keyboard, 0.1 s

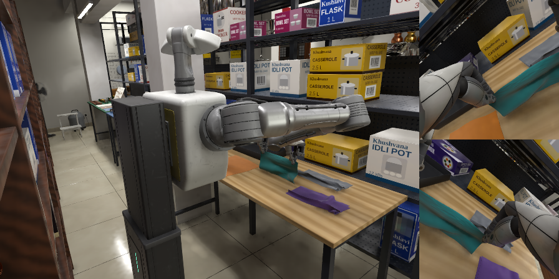R 384 481 1202, 10 99 6, 84 -12 54, 0, tips 17 41 135, 18 55 136, 7 48 68, -11 47 60. L 273 481 1378, 10 99 7, -83 12 -54, 0, tips 17 -41 135, 18 -56 136, 7 -48 68, -11 -46 60. Base. Camera 597, -2 28 96, 100 6 0

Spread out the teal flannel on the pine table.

R> a5 f5 s2 i1 l1 L> a4 f5 s3 i1 l1
